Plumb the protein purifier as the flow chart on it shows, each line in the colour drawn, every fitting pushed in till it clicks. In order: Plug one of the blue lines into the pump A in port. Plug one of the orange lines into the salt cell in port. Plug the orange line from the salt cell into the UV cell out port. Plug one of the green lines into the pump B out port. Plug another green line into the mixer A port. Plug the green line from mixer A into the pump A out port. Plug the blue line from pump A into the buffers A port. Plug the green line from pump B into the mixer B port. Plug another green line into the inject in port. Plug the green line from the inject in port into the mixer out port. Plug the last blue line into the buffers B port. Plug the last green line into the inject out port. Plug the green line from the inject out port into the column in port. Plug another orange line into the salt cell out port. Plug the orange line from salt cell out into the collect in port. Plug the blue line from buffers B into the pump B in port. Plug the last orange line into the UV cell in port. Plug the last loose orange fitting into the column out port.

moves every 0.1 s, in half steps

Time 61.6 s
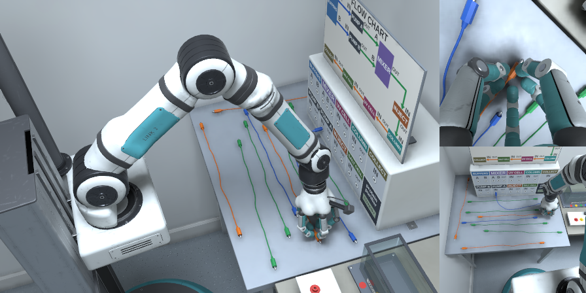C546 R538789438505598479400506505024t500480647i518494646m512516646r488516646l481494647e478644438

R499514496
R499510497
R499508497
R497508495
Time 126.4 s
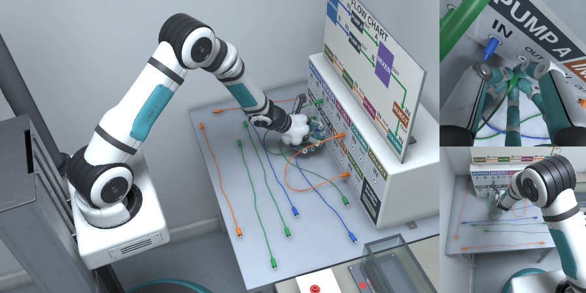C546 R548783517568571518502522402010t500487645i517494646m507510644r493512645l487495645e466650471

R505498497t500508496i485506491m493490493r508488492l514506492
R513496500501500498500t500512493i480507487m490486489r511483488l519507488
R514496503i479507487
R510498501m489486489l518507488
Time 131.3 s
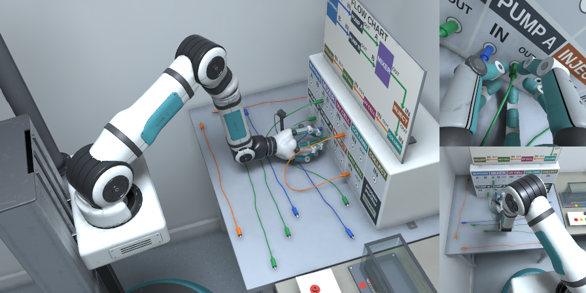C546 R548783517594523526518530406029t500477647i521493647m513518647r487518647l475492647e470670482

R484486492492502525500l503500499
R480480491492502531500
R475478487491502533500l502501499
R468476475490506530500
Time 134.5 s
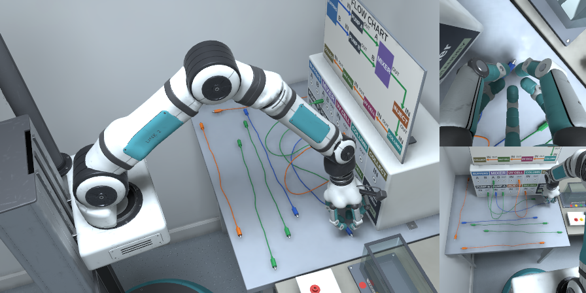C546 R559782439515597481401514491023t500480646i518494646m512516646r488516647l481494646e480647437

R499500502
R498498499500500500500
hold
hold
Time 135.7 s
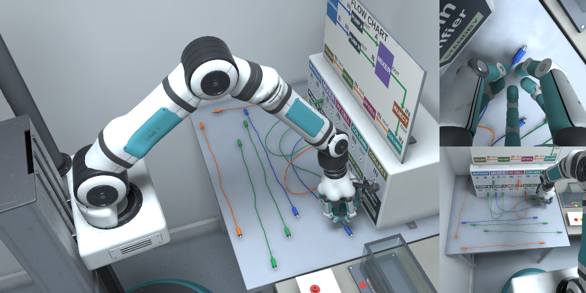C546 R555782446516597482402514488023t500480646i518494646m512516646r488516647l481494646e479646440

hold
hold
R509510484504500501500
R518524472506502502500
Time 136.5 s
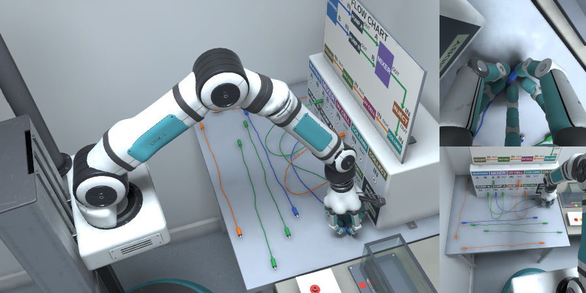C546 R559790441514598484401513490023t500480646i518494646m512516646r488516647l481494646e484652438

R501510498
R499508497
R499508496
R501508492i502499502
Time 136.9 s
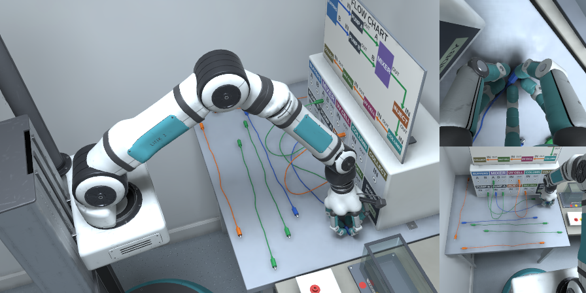C546 R559791440515598484401513489023t500480646i517495644m512516646r488516647l481494646e485653438

R501506490
R499506489500500500500t500501500m499499500r501499500l501500500
R498508493489502494500i503498503m499500500
R496508499478502491500t500503499i500499500m497496498r503496498l504501498
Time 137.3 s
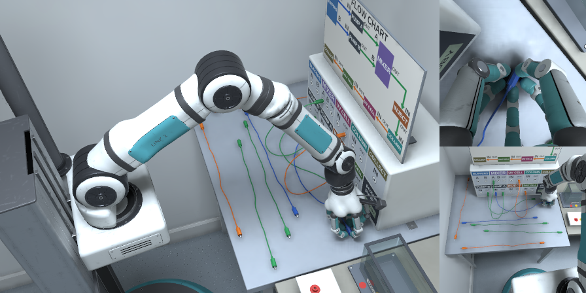C546 R560792439517596478402515489021t500481646i518494646m511515646r490514646l482494646e485653438

R496502505472502489500t500505497i494502496m495494496r505494496l507502496
R494500504471502486500t500504498i494502497
R496494505475502487500t500504498i494502497m497496497r503495497l506502497
R497490503482502492500t500501500i496502499m499498499r502497499l503501499
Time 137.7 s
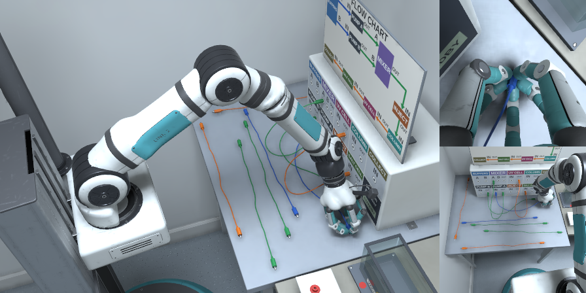C546 R560791440524589461403521487011t500485644i514495644m507511643r492511644l487495643e484655445

R498490499491500495500t500503499i495502498m497496498r503496498l505502498
R498490499496500499500t500502499i497501498m498497499r502498499l503501499
R496488499494500498500t500501500i498501499m499499500r501499500l501501500
R498482499493500496500
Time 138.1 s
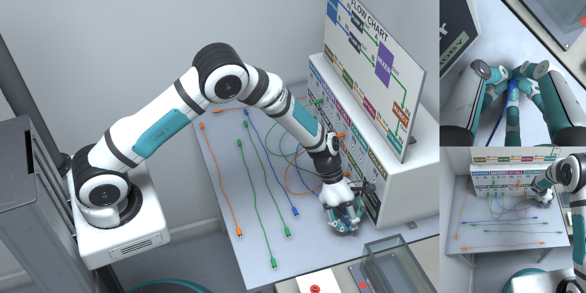C546 R559789440527585455404523486011t500486645i514495644m507510644r493511644l487496644e483655447

R496472501489502494500m499499499r501499499
R496464501485502495500l502501499
R496476501491500497500i498500499
Rt500501499
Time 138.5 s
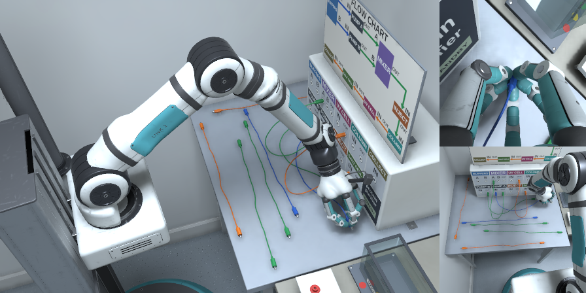C546 R559784440529581449404525485011t500486645i514495644m507511644r493511644l487496644e481653449

hold
hold
R494492500t500505497i493503496m495494496r504494496l507502495
R486486504499500497500t500510494i486505491m491488491r509488491l514505491
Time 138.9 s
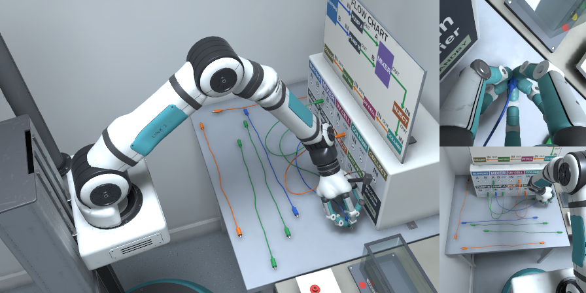C546 R558783440529581449404525485009t500486644i513496644m507510643r493510643l488496643e481652449

R471482511497498497500t500511494i484505490m490487490r510487490l516505490
R455482521496496499500t500510494
R439484526496494501500r508488491l514505491
R429488529495492503500
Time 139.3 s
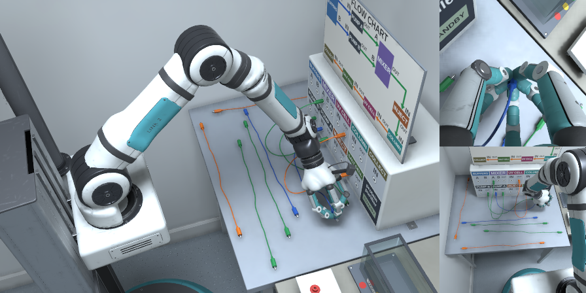C546 R547779445532579447405525480007t500487644i512496644m506509643r494509643l489496643e476647452

R422490531495490503500
R420492530493488502500r508489491
R420494530493488502500
R420494530493486502500
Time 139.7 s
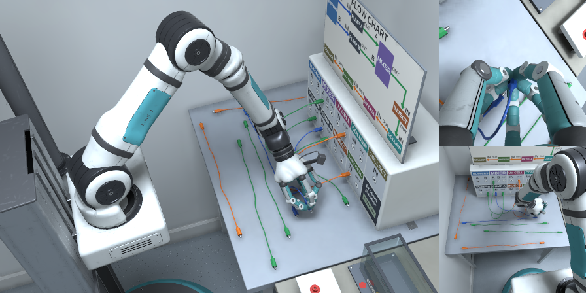C546 R530778453536577447407523470007t500487644i512496643m506509643r494509643l489496643e467641458

R420494530493484502500
R423492534494484500500
R430492538494480498500m491487490
R440494541492476497500
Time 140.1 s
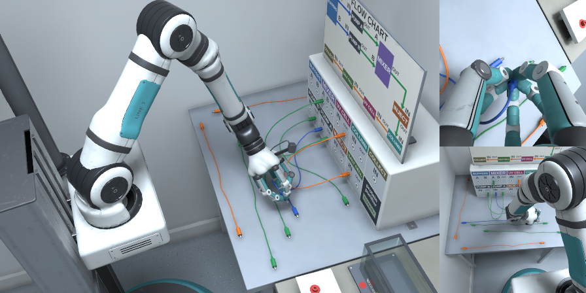C546 R514776461544573449413522456007t500487644i512496643m506509643r494509643l489496643e458637464

R452494549492472497500
R464492558493470496500
R471492562492468493500
R471494562492468493500
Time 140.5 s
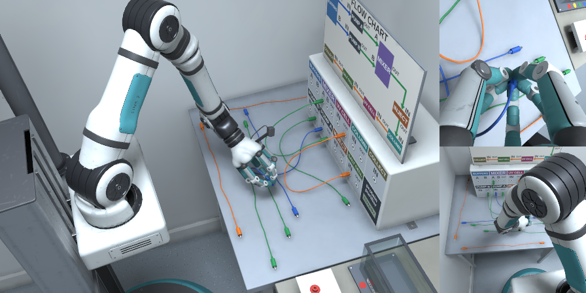C546 R507775475559568456427521435007t500487644i512496644m506509643r494509643l489496643e449637472

R472494565494466492500
R472492566495466490500
R472492566495466490500
R471492568497466491500
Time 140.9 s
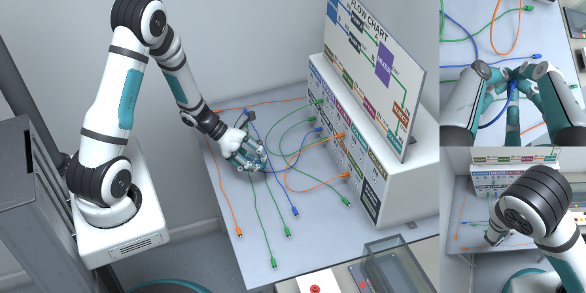C546 R501774490573562470448523418007t500487644i512496644m506509643r494509643l489496643e441638478

R472492571497468489500
R478490573500468487500
R492486573502470488500
R510480573504474489500
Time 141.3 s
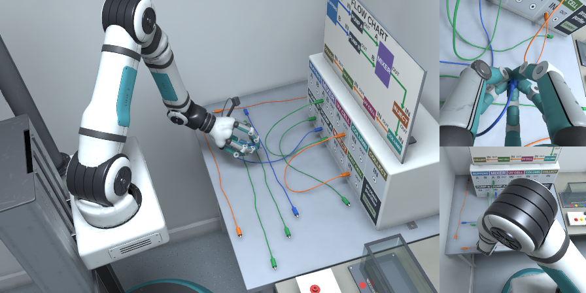C546 R499771508583554488470526408007t500487644i512496644m506509643r494509643l489496643e435640483

R532476574506478487500
R549472575506480487500
R560470575506482487500t500511493i484506489m490486488r508488491l515505490
R564468574505484485500t500513492i481507487m488484486r510486489l518506488
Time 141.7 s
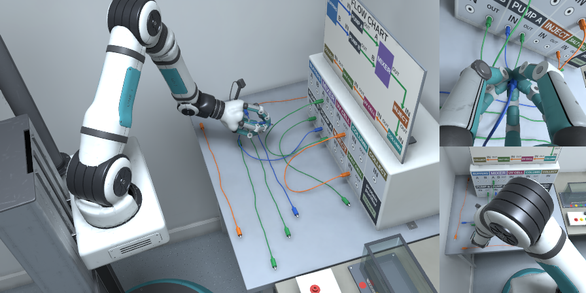C546 R510765525589546503486532406007t500487643i512496643m506509643r494509643l489496643e437642485

R562468573505484485500t500515490i479508484m487482483r512484486l521507485
R560468573506482483500t500516489i478508483m486481482r512483485l522507483
R559468570504482482500
R560470566502482482500
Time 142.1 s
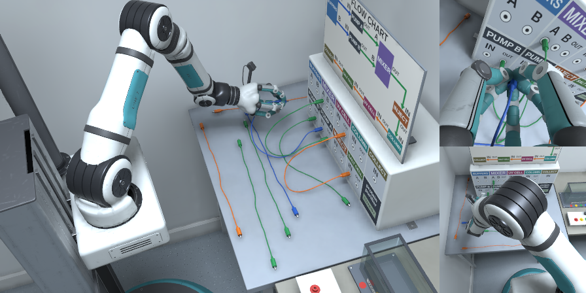C546 R524758542593535515502535406007t500488643i512496643m506509643r494509642l489496643e442647486

R556476559501484484500
R554482547499484485500
R548490533496486486500
R542496520496488488500
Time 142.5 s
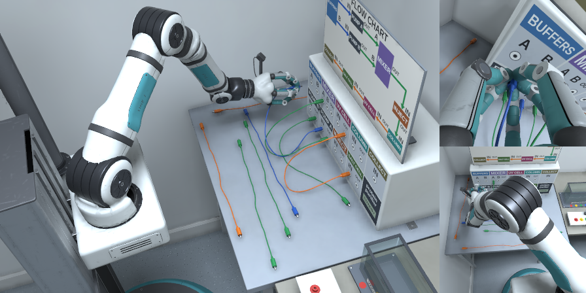C546 R535755552594525524516532407007t500488643i512496643m506509643r494509642l489496643e448653488

R528498509497492491500
R516500501497496495500t500510493i484505489m491485488r508488491l515505490
R507500498499498497500t500509495i486505491m492487490r507490493l513504492
R501498498l513504491
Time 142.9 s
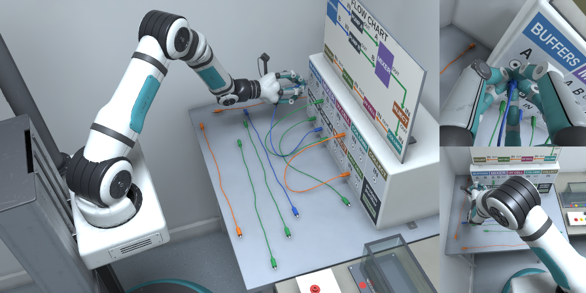C546 R539755553594522527520530407007t500487643i512496643m506509643r494509643l489496643e451656489

Rt500510494i486505490
hold
R499498497
hold
R503498499501500498500
R510498501503502497500
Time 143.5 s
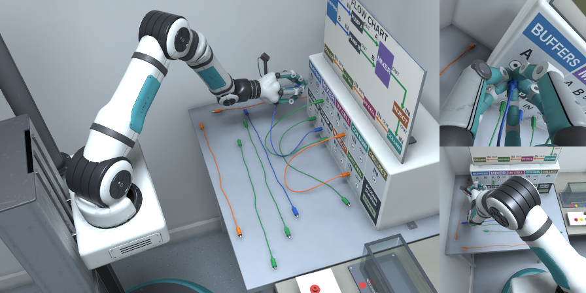C546 R539755554594521527520530407007t500487644i512496643m506509643r494509643l489496643e451656489

R515498501503502497500
R515498501
R511498499
R508496501
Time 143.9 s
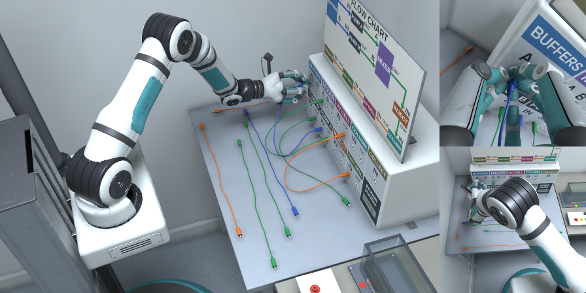C546 R542755554594520526520531407007t500487644i512496643m506509643r494509643l489496643e453658489

R506496500t500511493i484506489m491486488r508488491l515506490
Rt500513492i482506487m489483486r510486489l518506488
Rt500515490i479507485m488481484r512484486l520507485
Rt500516489i478507483m487480482r512483485l522507483
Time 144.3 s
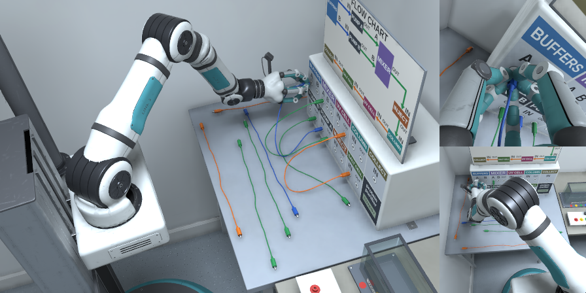C546 R542755555594520526520531407007t500487643i512496643m506509642r494509643l489496643e453658489

hold
Rt500523483i470510473m482474472r517476475l530510474
R504498499501500498500t500524481i468511470m481472469r519474473l531511471
R504498499501500496500
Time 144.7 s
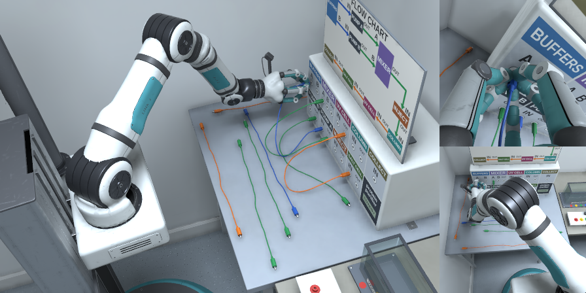C546 R543755555594519526520531407006t500488643i512496643m506509642r494508642l490496642e453659489

R505498497t500524481r518474473l531510471
R509498499501500498500
R513498500
R515500501i467511469m481472470r519473470l532511470
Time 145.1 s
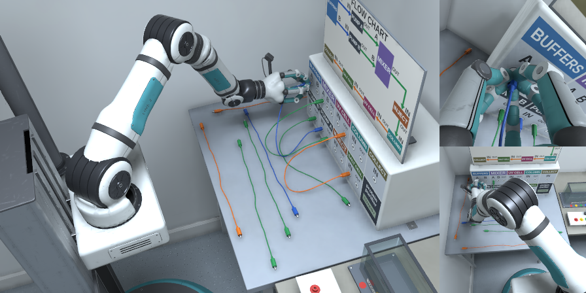C546 R543755555595518527520531407006t500488643i511496642m506509642r494508642l490497642e453660490

R516500501
R520500503
R522500503
R518500502
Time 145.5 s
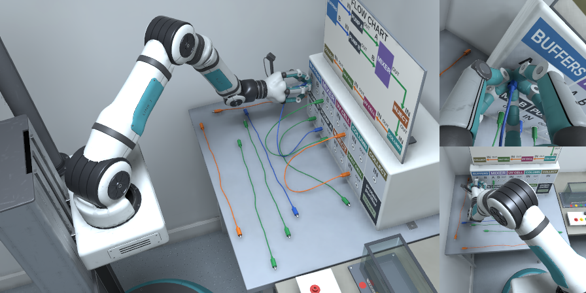C546 R545756555595517527520531407006t500488642i511496642m506509642r494508642l490497642e454661490

R518500502
R518502502
hold
hold
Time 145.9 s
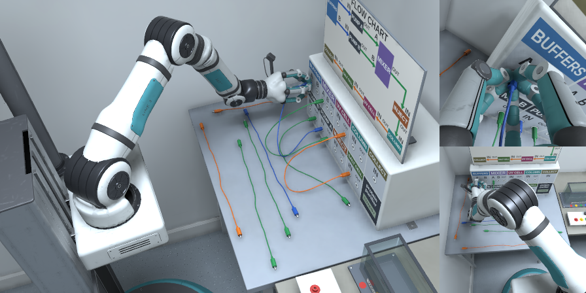C546 R545756555595517527521531407006t500488642i511496642m506509642r494508642l490497642e454661490

R508500501
R503498499t500523482i468510471m481473471r519473471l531510471
R501498498t500516489i475508481m486479481r514480481l524508481
R501498498t500502498i493502496m497495496r503496496l505502496
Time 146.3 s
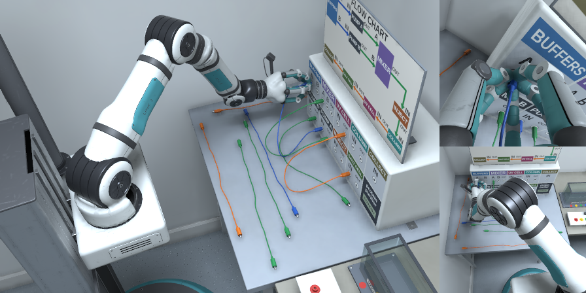C546 R544756555595517526520531407006t500488643i512496643m506509642r494509642l490497642e454660490

R501498496t500491504i508497504m506507504r494508504l491497504
R499498497t500489504i510497504m508510505r492510505l488496505
Rt500489504i511497504m509510505r491511505l488496505
R495498496t500495501i507498502m504506502r495506502l494498502
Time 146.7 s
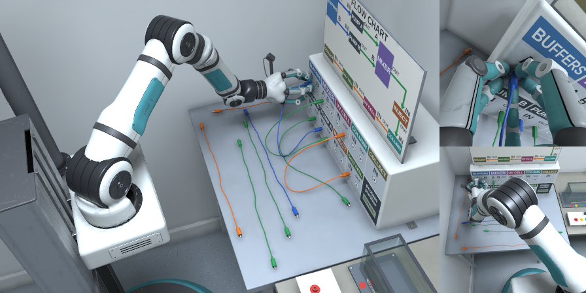C546 R544756555595518526520531407029t500477647i519494646m513518646r487518647l478493647e454660490

R493496496i506498502r499501500
R489496494t500501500i504499502m499500500l501500500
R484496492i501500500
R479496493i499500500m500499500
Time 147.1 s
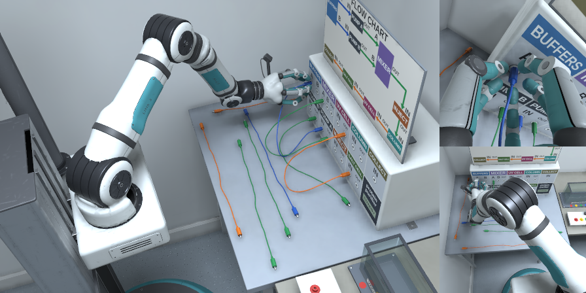C546 R541756554595518527520531407030t500477647i523493647m513519647r486518646l478493647e453659490

R483494494499502504500i498501499
R489492496495504509500
R489488494492504516500
R485486493491504522500i499500500
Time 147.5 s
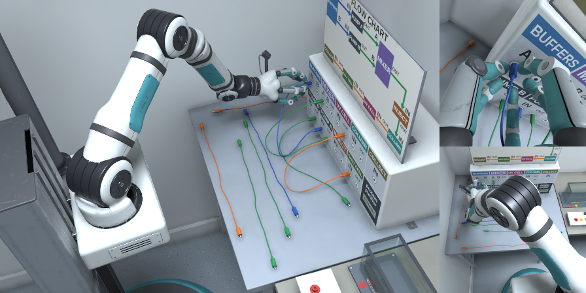C546 R539754553593527523515528405030t500477647i522493647m514518647r487518646l479493647e450655488

R482482492491502528500
R477482492491500533500t500502500i498500500m499498500r501499500l503501500
R468482483494498532500t500506500i495501500m497496500r503496500l506502500
R458484473493494527500i495502500m497496500
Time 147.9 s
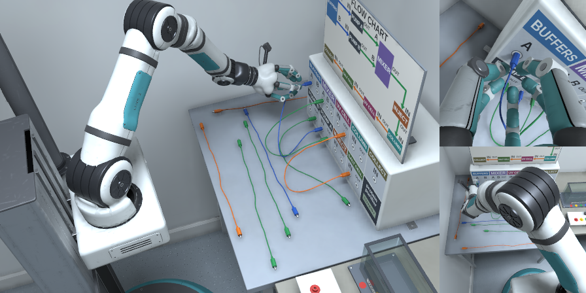C546 R532752551585549522510525404024t500481647i519494647m512516647r488517647l482494647e446644482

R446486459492490518500t500506500i495502500m497496500r503496500l506502499
R434488446492486512500t500504500i495502500m497496500r503496500
R429492434491486508500t500503498i495501498m497496498r503497498l505502498
R436496426491486503500t500509495i487504493m492489493r508489493l513505493
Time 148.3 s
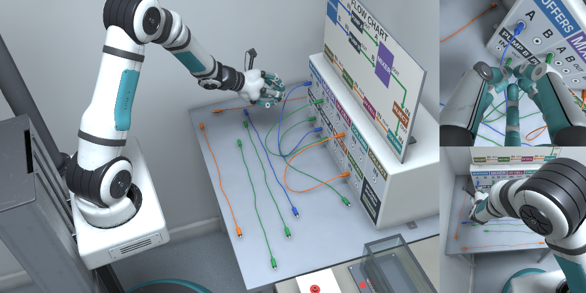C546 R518750539578557526518520404013t500486646i513496646m509512646r491512646l488496646e440633472

R458504418491490503500t500501500i499500500m499499500r500499500l500501500
R482510410492496504500t500504498i494502497m496495497r503496497l505501497
R505516403494502504500t500501500i499501500m499499500r500499500l500500499
R520520397495506503500t500498501i502500501m501502501r499501501l498499501
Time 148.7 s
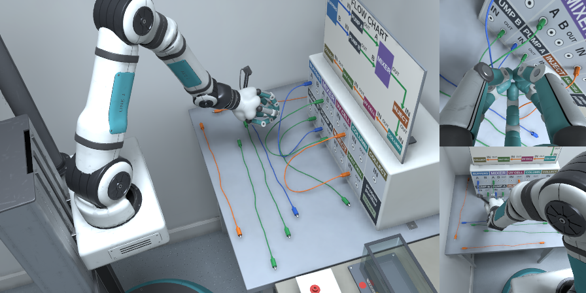C546 R515753519576561525520515403008t500488645i511496645m507509645r493510645l489497645e439627463

R526522395494508504500r499502502l497499502
R526522397496508505500
R526522397496510505500r500500501
R526522395496512505500
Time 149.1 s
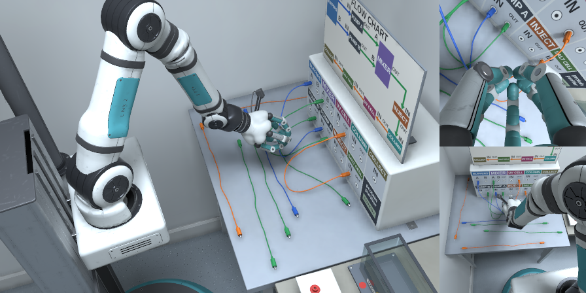C546 R521759496575564518513513402012t500486647i513496646m508511646r492512647l487496646e444625456

R526522395498512506500
R526522397501514504500
R530524404501514504500
R537524415501512504500
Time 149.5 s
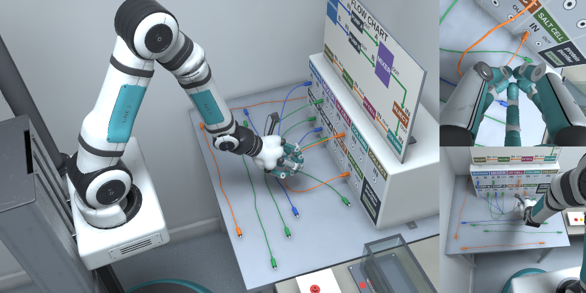C546 R528764475573567511503513401012t500486647i513496646m508511646r492511647l487496646e451626450

R547528435503510503500
R559530456506506502500
R570532475504502499500
R575532485505500497500
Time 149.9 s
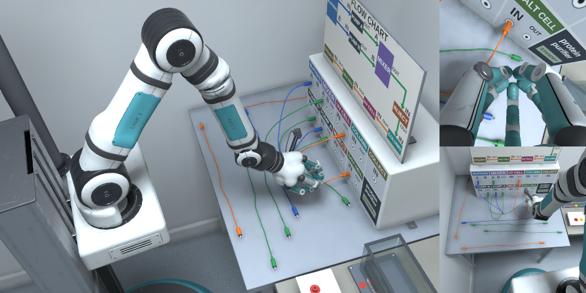C546 R542771467573567511500517401012t500486647i513496646m508511646r492511647l487496646e463632446

R575534491508500496500
R575534491508498496500
R570534494506496496500
R563534496505496497500
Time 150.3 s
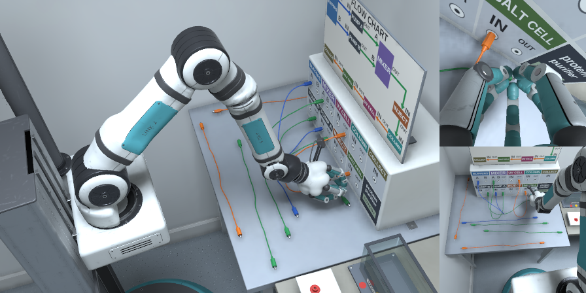C546 R558779466574565516502521402012t500486647i513496646m508511646r492511647l487496646e475643444

R549532497505494497500
R534528499504494499500
R521520501
R510512501503496499500
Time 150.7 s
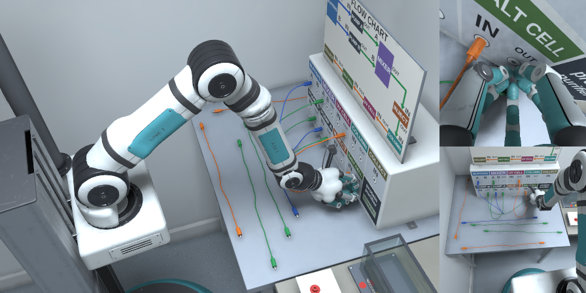C546 R566785466574564520505524403012t500486647i513496646m508511646r492511647l487496646e482650443

R504510501
R500512500499500504500
R496514499496500513500
R492514497495500522500
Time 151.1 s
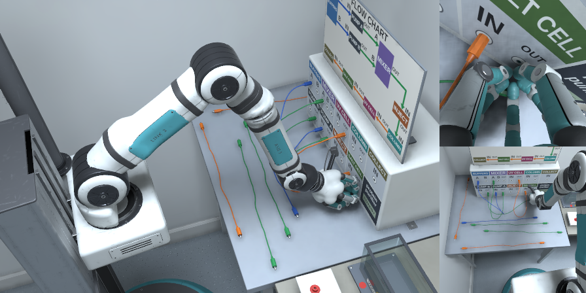C546 R565789466570569519505523403011t500486647i513496646m508511646r494510646l487496646e483652443

R487510494494500525500
R479510493494500525500r497501501
R472508491496500520500r496502502l497501501
R463508490496500513500r494503503l495501502
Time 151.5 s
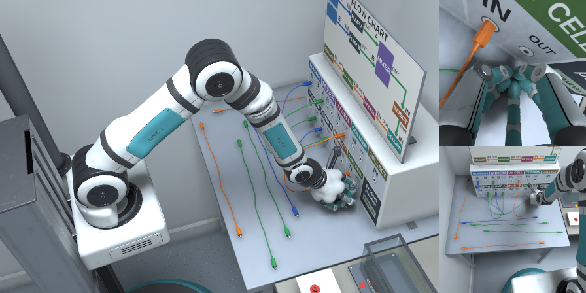C546 R561790465558579516501519402010t500486647i513496646m509512647r496509644l490495645e481649442

R461508489497500509500r493504504l494501503
R461508489497500508500r492505504
R468506489498500506500r490506505l494502503
R475506492t500499500i502499500m500501500r488508505l493501502
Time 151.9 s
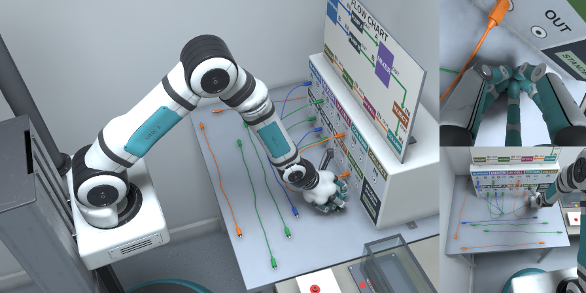C546 R555790463555582515501518402010t500485647i513496646m510512647r496508644l487495647e479646442

R485504495501504503500t500495500i506498501m502504500r485513505l489500502
R491500497502510501500i506498500r483515505l488499501
R492496497503518497500t500496500r483515505l489498501
R494490500504524495500i502499500r483515506
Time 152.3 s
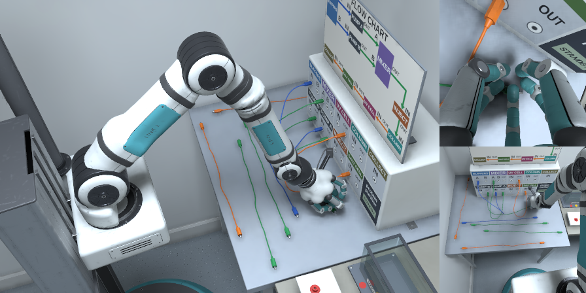C546 R554788463558581511491519402021t500480647i518494646m511515647r491514644l477495647e478645443

R494486500502530494500r484514506
R496484501502532494500r486511506l502499500
R491484501500534494500l505500499
R489484503499534496500r494504503l506500499
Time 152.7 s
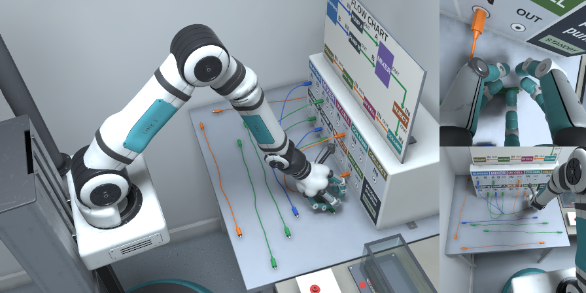C546 R553785463562578497469521407032t500480647i519494646m512516647r479524649l478494647e474643448

R482486504499534497500r498501502
R479486506498534499500r504496500
R477488507497534503500r510492497
R479490508499532504500r510492496
